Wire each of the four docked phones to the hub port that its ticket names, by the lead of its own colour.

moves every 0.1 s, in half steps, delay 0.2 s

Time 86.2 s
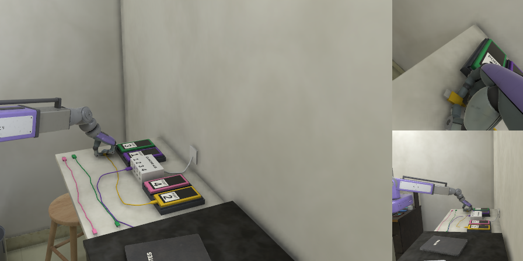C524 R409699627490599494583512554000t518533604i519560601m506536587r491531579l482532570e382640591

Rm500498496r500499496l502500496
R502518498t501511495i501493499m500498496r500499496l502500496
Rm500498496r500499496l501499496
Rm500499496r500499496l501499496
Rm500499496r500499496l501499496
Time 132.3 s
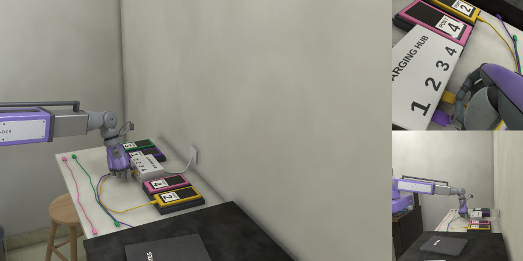C524 R440695582510592537535532412000t516540603i520553602m506533579r492530571l483531564e406635569

R498500498t501493501i499509502m500501503r500501503l500501502
Rt500493502i498509503m500502504r500501503l500501502
R500496498t501494501i499504501r500501503l500501502
R497478495t500498500r500500503l500501505
R493458491t500500499
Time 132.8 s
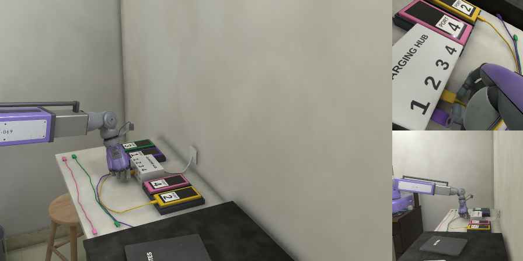C524 R440695582509592537535532412000t517534605i519562605m507536585r491531576l482532566e405635569

R496448473498506498500r500500501
R502452452494514497500l500500501
R514466423492524497500
R524482401488532496500
R528492389486536496500
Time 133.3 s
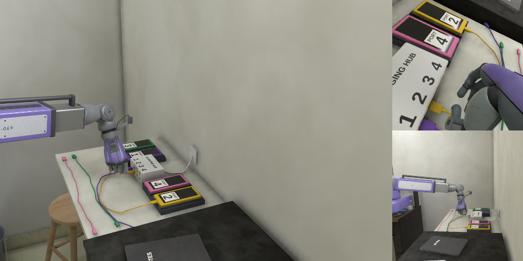C524 R440685575513593534530529409001t517533604i518563605m507536586r491531579l482532570e404628565

R530494387486538498500
R530494387486538498500
R532494390486538498500
R530494387486538498500
R532496388484538499500
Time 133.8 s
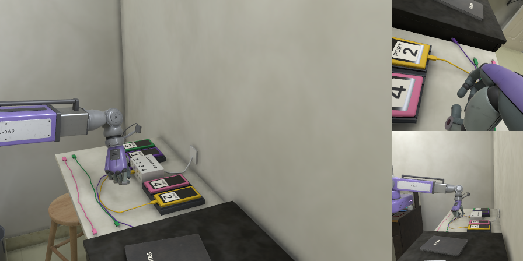C524 R447683547523596518500519402001t517533604i518563605m507536586r491531579l482532570e411627552

R532500388484538501500
R532504388486538502500
R531512392486536502500
R530518399488534502500
R525518421489528502500
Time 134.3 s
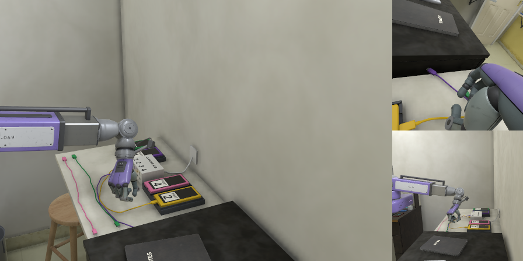C524 R456683519526597499468507405001t517533604i518563605m507536586r491531579l482532570e425628537

R515514444491520503500
R507508469
hold
hold
hold
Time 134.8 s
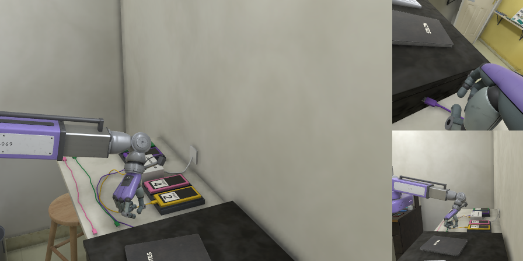C524 R460687503522597488452500412001t517533604i518563605m507536586r491531579l482532570e436634526

hold
hold
hold
R500500500
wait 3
R503502496504506503500i500499500
R507506495505510507500t500503499i500496498m500499499r500500498l501500499
R511512492510516512500t500501500i500499499m500500501r500500499l500500501
R514518490514520514500t500503499i500498499m499500500l501500500
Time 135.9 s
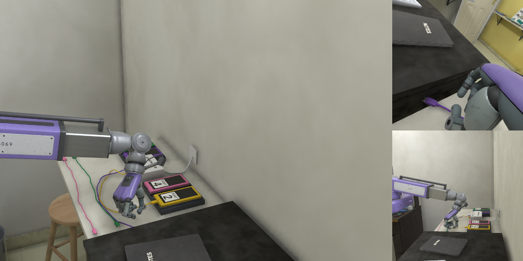C524 R460687503522597488451500413001t517533604i518563605m507536586r491531579l482532570e437634526

R514522488516524515500t500500501i500501501m500500501l500500501
R514522488514524512500
R512526490511518510500
R507528493507510507500
R503528494504506503500
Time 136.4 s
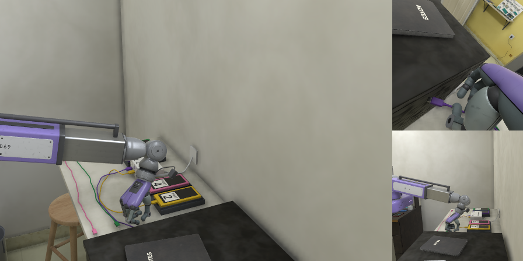C524 R463692501509599496436503423000t517535604i519561604m506536587r491532578l482532570e450636520

R498524498502502500500
R498520500
R500514500
hold
R500508500t500502500i500499501
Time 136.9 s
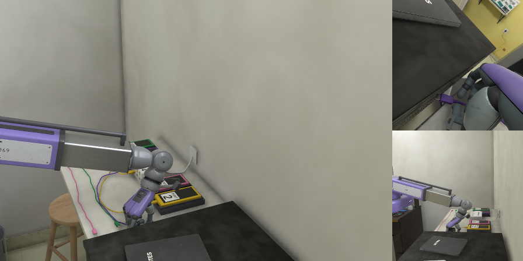C524 R464699500506600499432503427000t517535604i519561604m507536587r491532578l482532570e454642517

Rt500505500i500497500
hold
R502508500i500497500
Ri500497501
Ri500497500
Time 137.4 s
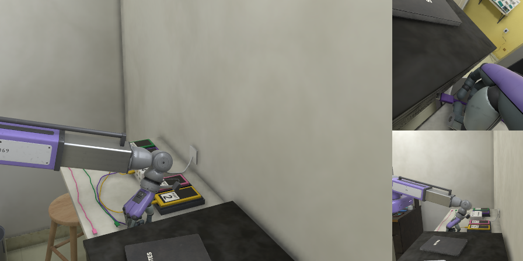C524 R464699501506600499432503427000t517538603i519558602m507536587r491532578l482532570e454642517

Rt500502501i500497500
Rt500497501i500496500
Rt500499501i500500501
Rt501503499i501497499m500500498r500499498l501500499
Rm500499497r500499496l501500497
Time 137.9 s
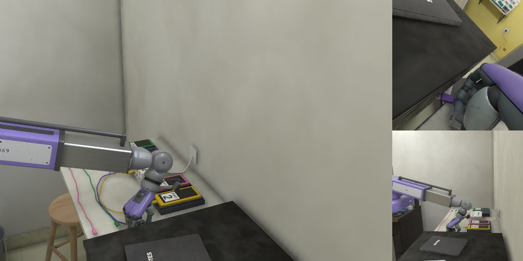C524 R464699501506600499432503427000t517539603i520554602m507536587r491532578l482532570e454642517

Rm500498496l501499497
Rm500498496r500499496l501499497
R500506498i500497499m500499496r500499496
hold
hold
hold
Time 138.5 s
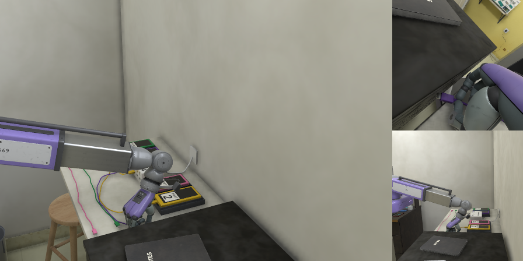C524 R464699501506600499432503427000t518539602i520554602m507534581r492530573l483531566e454642517

hold
R500498498
R500490500
R497482508
R491478519500496500500t501504499m500500499r500500497l501501499
R487478528500488500500m500499497l501500498
R485478534500482500500m500499496r500499496l501500497
R486482534500482500500m500499496r500499496
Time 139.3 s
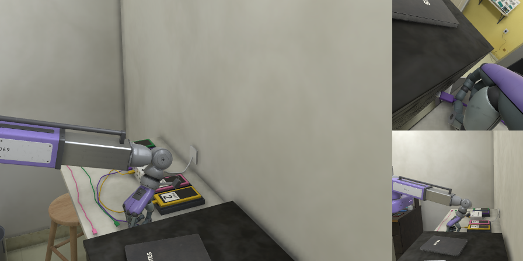C524 R463696502506600499433503426000t518540603i520554603m507534580r492530573l483531565e453640519

R487486528500486500500l501500498
R494492515502492500500m500500498r500500497
hold
R500498498r500500498
R500498500500500500500m500500499r499500498l501500500
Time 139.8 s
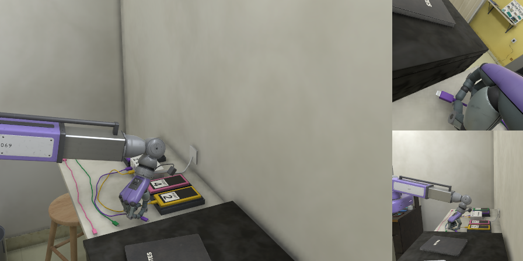C524 R461693510506600500443503418000t518540603i520554603m507533576r492529569l483531561e447637526

hold
R495494503500496500500
R493486509500490498500
R487474518500480498500
R483464530498470498500
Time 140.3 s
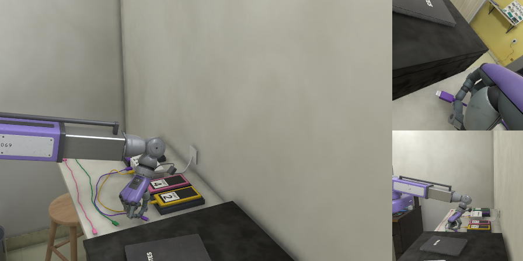C524 R461692510506600500444504417000t518540603i520554603m507533574r492529568l483531560e447636527

R478458537498466498500
R475456541501462496500
R475458545503462496500
R474462547503460496500m500500501r500501499l501500501
R473468553501460496500m500500502r500501500l501500502
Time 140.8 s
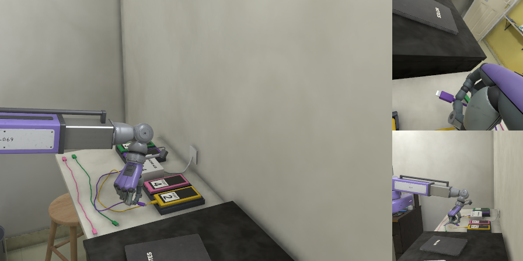C524 R457685517508600501463504407000t518540603i520554603m507533574r492529568l483531560e436629534

R473474556500462498500m500500501r500501499l501500501
R472480560502462498500
R474486563502460498500m500500499
R471488566502460498500r500500498
R471490566502462498500l501501500
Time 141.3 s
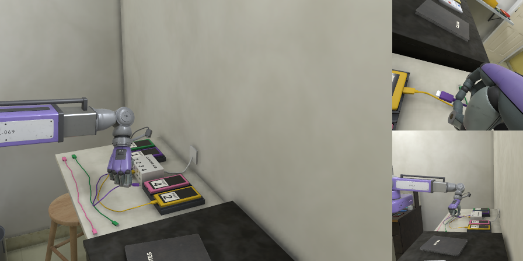C524 R450676533509599505501505400000t518540603i520554603m507533576r492530568l483530561e420622544

R471490568504462499500
R471492570504460499500
R466494574504462499500
R463496579504464499500
R461500583504470501500m500500501r499500500l501500502
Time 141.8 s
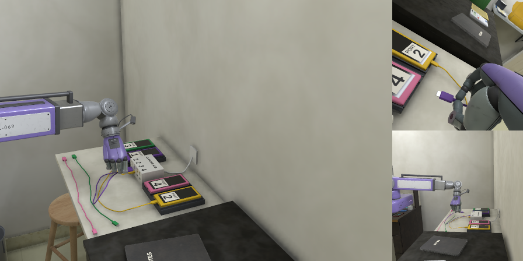C524 R443674548508599510531507405000t518540603i520554603m507533575r492530567l483531560e406620553

R457504582504476501500m500500502
R455512580504486501500r499500501l501500503
R453516578m500500502r500500501
R454520574502502500500m500501502r500500501l500500503
R454524572504508501500r500500501
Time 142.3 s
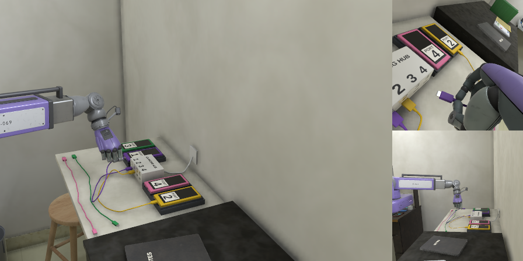C524 R432675572506599514556508418000t518540603i520554603m507533576r492530569l483531561e394620566

R452528571504512501500
R452528571502512500500r500500499
R457528568502514500500m500499499l501500500
R466528561502518500500m500499498r500500497l501500499
R484530548502522500500l501500498
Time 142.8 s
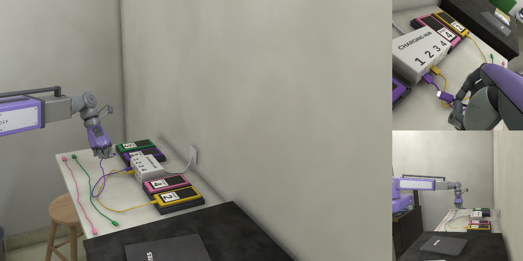C524 R420681591507599515551509414000t518540603i520554603m507534578r492530571l482531564e386626584

R507534532502524500500m500500498r500500496
R522532518502522500500m500500498
R527522510502516500500l501500499
R527514508502510500500
R525510508
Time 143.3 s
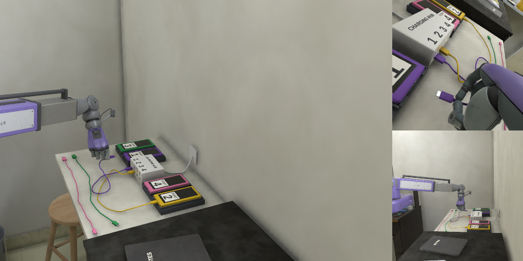C524 R417690602510598514534510406000t518540603i520554603m507533576r492530568l483531561e388633598

R519506507
R510502504
Rm500500499
hold
hold
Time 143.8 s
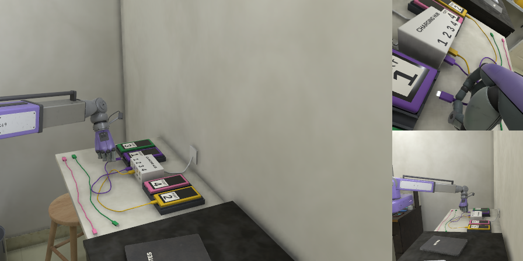C524 R423693605511598514530511405000t518540603i520554603m507533575r492530567l483530560e393636601

hold
R508500499
R514500502500502502500
R514500504
R508498501
R504498501
R504498499
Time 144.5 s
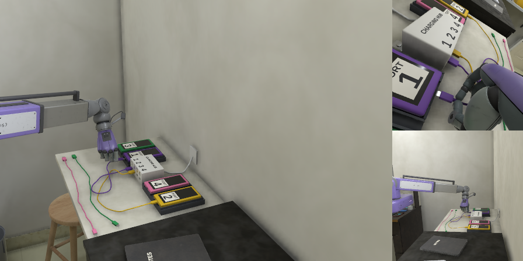C524 R425693606510599514529511405000t518540603i520554603m507533574r492530567l483530560e396636602

hold
R502498498
R502498500
R504498501
hold
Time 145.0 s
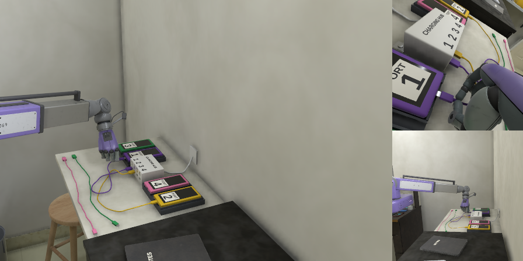C524 R426693606510598514529511405000t518540603i520554603m507533574r492530567l483530560e397636603

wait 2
Rm500500501l501501501
R502500500m500500502r499500500l501501502
R504500501m500500503r499500501l501501503
Rm500500503r499500502
R504498501t501504498i501496498l501500503
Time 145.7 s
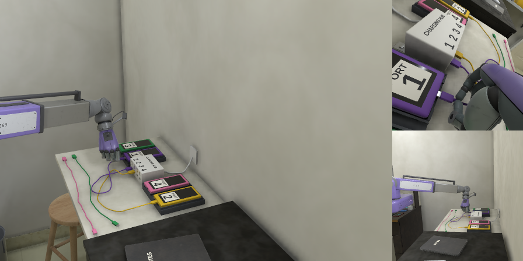C524 R426693606510598514529511405000t517540603i520554603m507533575r492530567l483531561e397636603

R504498501i501496498
R504498501t501505497i501495497r500500499l501500501
R506498499t502506497m500500499r500500498l501500499
Rt502507496i501494496m500500498r500500497
Rt502508496m500500497r500500496l501500498
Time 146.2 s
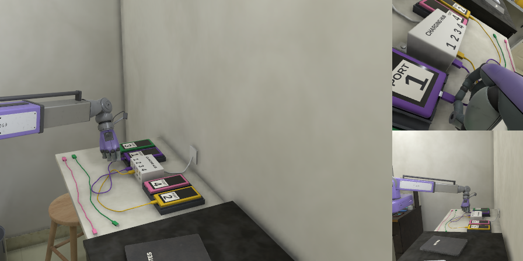C524 R427693607510598514529511405000t517540604i520553602m507533578r492530570l483531563e398636603

R502500500
Rt501509494i497493495m500500497r500500496l501500498
hold
Rt501509494i497492495m500499497r500500496l501500498
R501498504500500500500
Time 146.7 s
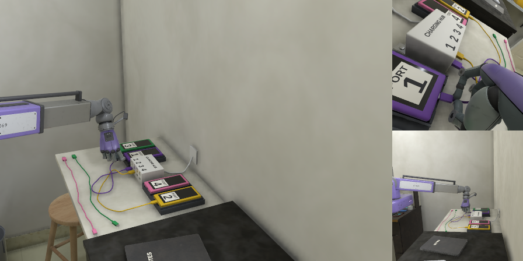C524 R427693606510598514528511405000t518541604i525553603m507533575r492530567l483531560e398636603

R502498502500504500500
R502498500500508500500t504507495i501493495m500500498r499499498l501500499
R502498500500508500500t504504497i501495497m500500498
R502498500500508500500t504505497
R504498501500508500500t503506496i500494496
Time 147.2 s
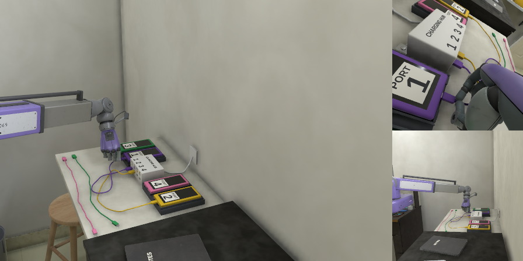C524 R428693607511598514526511404000t515541603i520553603m507532572r492530564l483531558e399636604

R504498501500508500500t503507496
R504498503500508500500t504508495i502492495
Rt504510494i502491494
hold
hold
